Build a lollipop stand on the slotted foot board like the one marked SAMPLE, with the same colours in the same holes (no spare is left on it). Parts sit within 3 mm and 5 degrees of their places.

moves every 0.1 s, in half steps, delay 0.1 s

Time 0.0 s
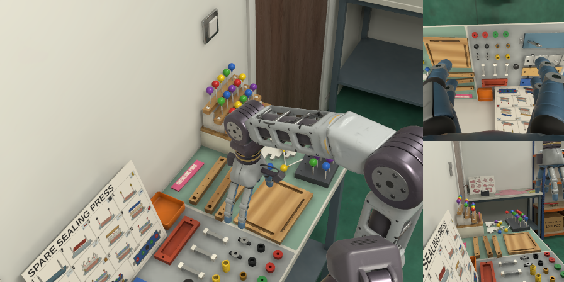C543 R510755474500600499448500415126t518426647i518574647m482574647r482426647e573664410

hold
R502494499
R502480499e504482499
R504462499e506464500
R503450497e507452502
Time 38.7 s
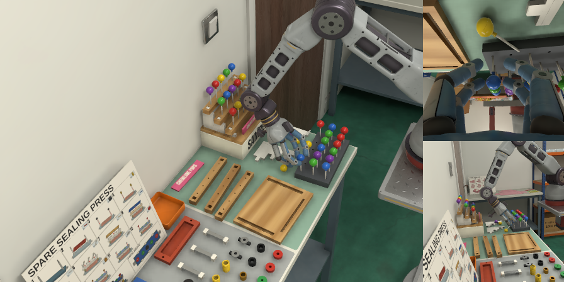C543 R553815571551579466555501584033t518475647i518524647m482524646r482476646e575687578

R494462506484458527500t500490500i500511500m500511500r500489500
R491468511480448534500t500489500i500511500m500511500r500488500
R489472512481444536500t500489500i500512500m500512500r500488500
R487478517482442534500t500488500i500512500m500512500r500488500
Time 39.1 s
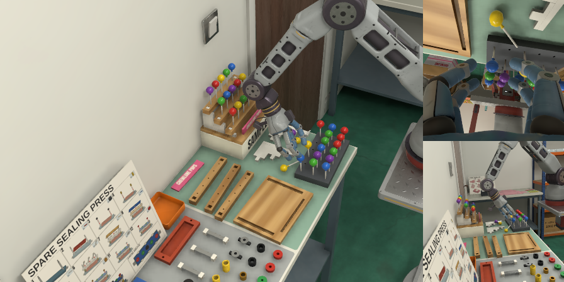C543 R552807573544585471527518595058t518463647i518536647m482536647r482463647e582679575

R484486520484442533500t500489500i500512500m500512500r500488500
R479492524485440530500t500490500i500511500m500511500r500490500
R477496525485440530500m500507500r500493500
R476498527487438530500
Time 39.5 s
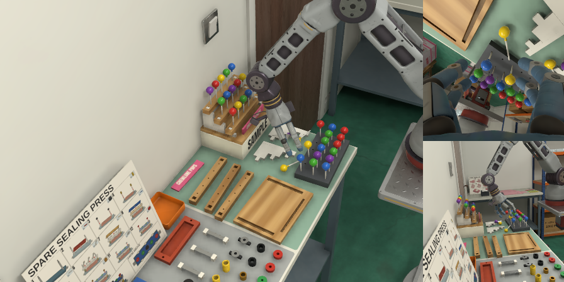C543 R548805577535591477482530594085t518450647i518550647m482550647r482450647e586676575

R478500529489438529500
R477498527490438527500
R477498527491438524500
R476498527493436523500
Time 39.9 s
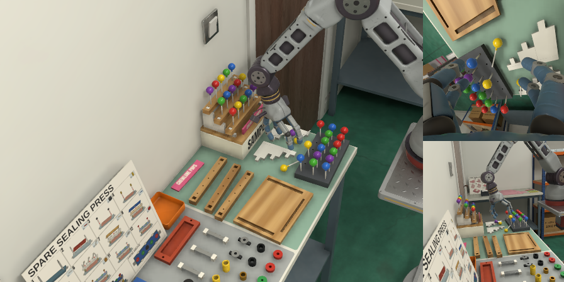C543 R543805583525595483440530574089t518448647i518552647m482552647r482448647e588674576

R476500527493434523500
R476500527495434523500
R476500527497434522500
R477500527499434522500
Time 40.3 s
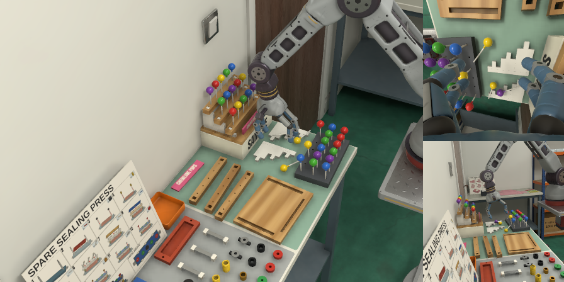C543 R538805589516598488410520538089t518448647i518553647m482552647r482448647e589674577

R479504526500434519500
R481506524501434516500
R481512519503432514500
R483516518502432512500
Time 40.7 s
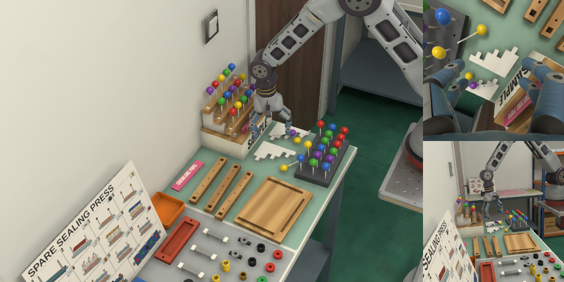C543 R533806594508599493401508493089t518448647i518553647m482552647r482448647e589674578

R486522515501432510500
R489526512503432508500
R491530510503432508500
R492534509502432506500
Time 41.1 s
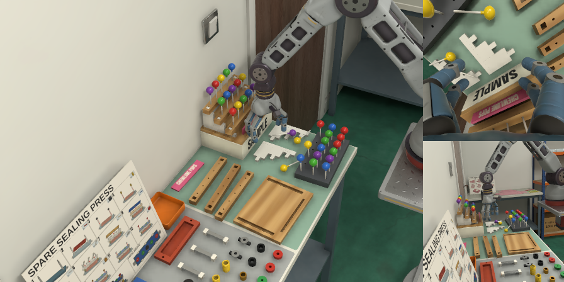C543 R530810597504600497414502448089t518448647i518553647m482552647r482448647e587676579

R494536508504434505500
R496540506503444503500
R497544503503460503500
R497546503501478502500
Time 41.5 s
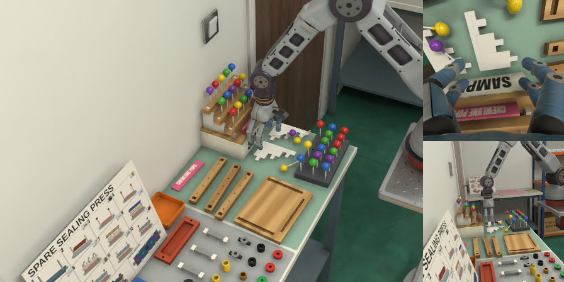C543 R529818598501600500443500418089t518448647i518553647m482552647r482448647e582680580

R500542500
R500528500
hold
hold
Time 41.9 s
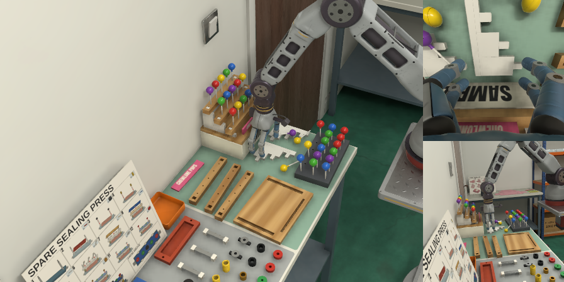C543 R529825599501600500448500414089t518448647i518553647m482552647r482448647e579684581

hold
R496516501
R495532504498502501500
R497542503
R498534501
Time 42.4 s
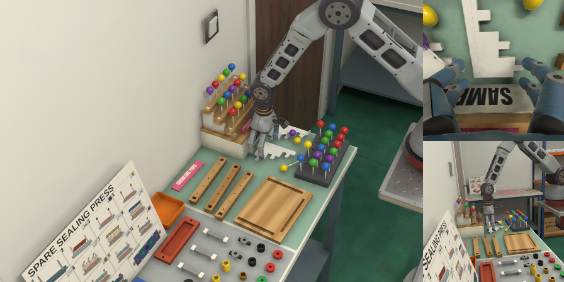C543 R529830599500600499447499415089t518448647i518553647m482552647r482448647e577687583

R497520499
R500508500
Rt500502500i500499500m500498500r500502500
Rt500506500i500496500m500495500r500505500
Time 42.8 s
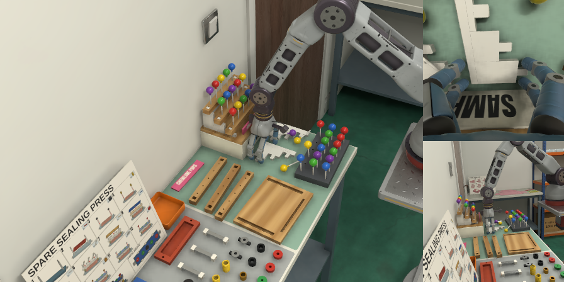C543 R528832599500600499447500415089t518448647i518553647m482552647r482448646e576689583

Ri500492500r500506500
Rt500503499i500490500m500495500
Ri500495500m500495500r500506501
Rt500501500i500495500m500495500r500506501
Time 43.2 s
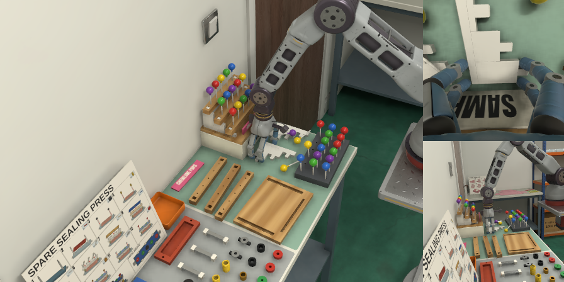C543 R528832599500600499447499415079t518452646i518547647m482547647r482451646e576689583

Rt500500501
Rt500506501i500488500m500490500r500513500
Rt500513499i500480498m500481498r500522498
Rt500514499i500479498m500480498r500523498
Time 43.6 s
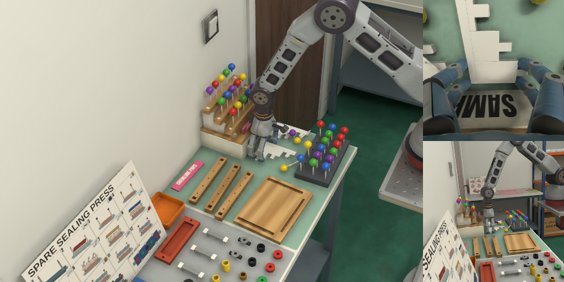C543 R528832599500600499447500415075t518454647i518545647m482545647r482454646e576689583

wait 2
R500478500
R501450497500498500500
R502420489501490504500
R505408477503482508500
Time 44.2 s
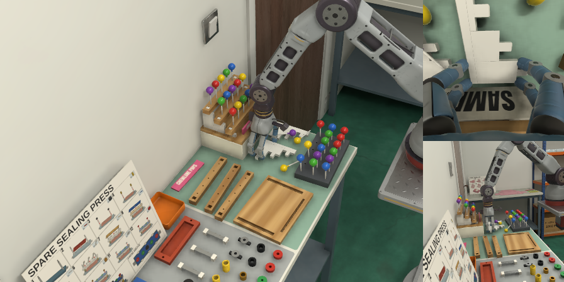C543 R528826599500600500448500414075t518454647i518545647m482544646r482454646e580683581

R509400463504474511500
R510402450506466513500
R513420428506458511500
R516444410504454507500
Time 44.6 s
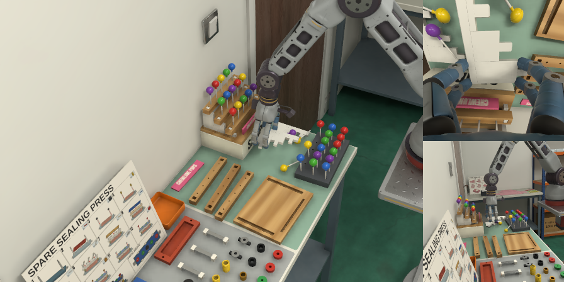C543 R530806591492600502466499406075t518454647i518545647m482544646r482454646e594669572

R517472397503450501500
R520488392501450497500
R520498387501450497500
R520500387501450497500
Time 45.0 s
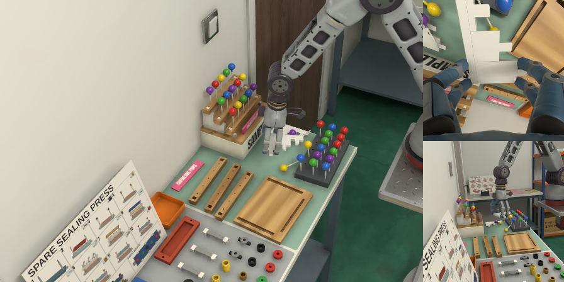C543 R534801570490599501500501400075t518454647i518545647m482544646r482454646e599664561

R520500387502448499500
R519500388502448499500
R520500387503448501500
R520502387503448501500
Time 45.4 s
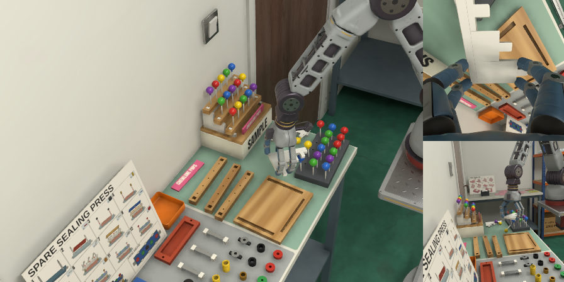C543 R538801545490599500539504408075t518454647i518545647m482544646r482454646e601663550

R519512390502446499500
R517530397501446496500
R514558413502452493500
R511580433503458490500
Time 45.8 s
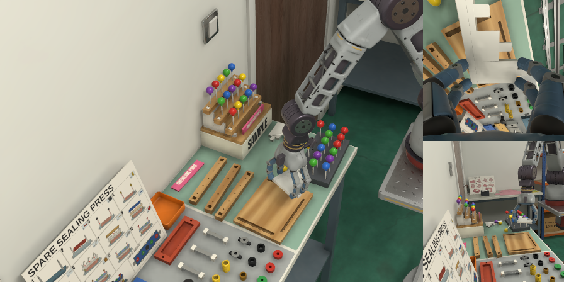C543 R542805526492600498567504426075t518454647i518545647m482544646r482454646e598666540

R507586451504466488500
R505576466502474489500
R502560480502484493500
R502544493
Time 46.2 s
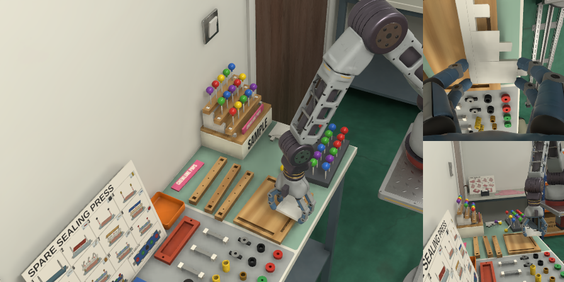C543 R543821517499600500581500442075t518454647i518545647m482544646r482454646e586676532

R499524498
R500508500
hold
hold
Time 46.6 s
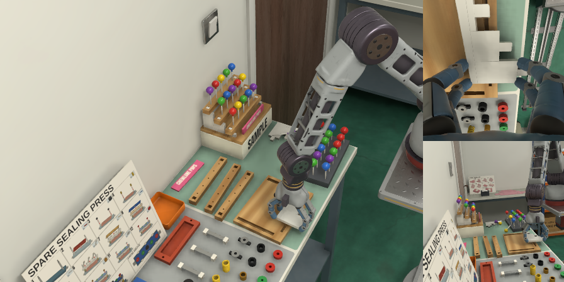C543 R543825517500600500582500443075t518454647i518545647m482544646r482454646e584678531

R503506501
R504512501
R504516501502498499500
R504512499
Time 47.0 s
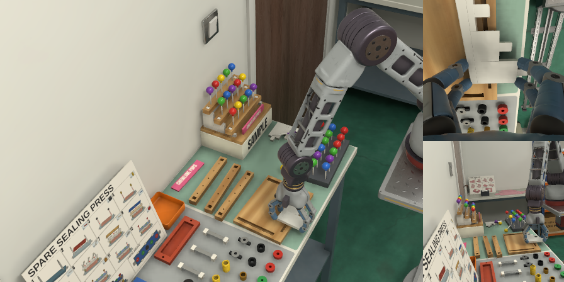C543 R544827517500600500582500443075t518454647i518545647m482544646r482454646e583679531

R502508499
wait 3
Rt500506500i500490500m500490500r500511500
Rt500501500i500500501m500500501r500500501
Rt500499500i500501500m500501500r500499500
hold
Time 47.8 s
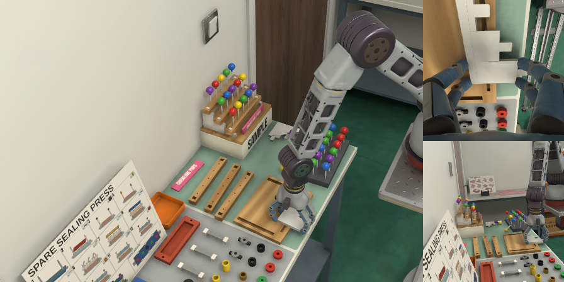C543 R544828517500600501583500444078t518452647i518547647m482546647r482452647e583680530

Rt500499500i500500499m500500499r500499500
Rt500499500i500501500m500501500r500499500
Rt500495500i500505500m500505500r500495500
Rt500495500i500506500m500506500
Rr500497500
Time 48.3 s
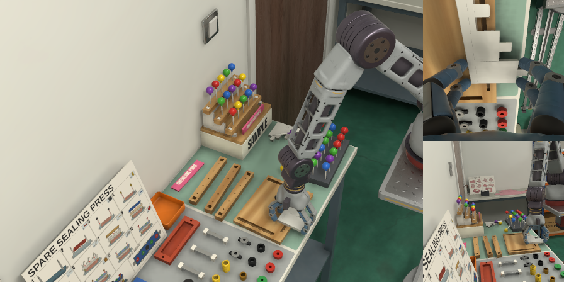C543 R544828517500600501583500444084t518449647i518549647m482549647r482449647e583680530

Rt500499500i500502500
hold
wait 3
R504480499502496499500t500505500i500497500m500496500r500503500
R507464496506490498500t500504499
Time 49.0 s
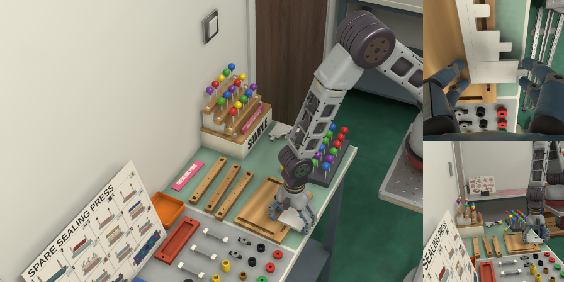C543 R544827517500600501583500444088t518448647i518552647m482552646r482448647e583679530

R510466492518476496500t500508499i500490500m500489500r500510500
R512484492532460493500t500501500i500498500m500498500r500502500
R516494490540450495500t500501500i500495500m500494500r500505500
R518496490541448496500t500498500i500502500m500503500r500498500
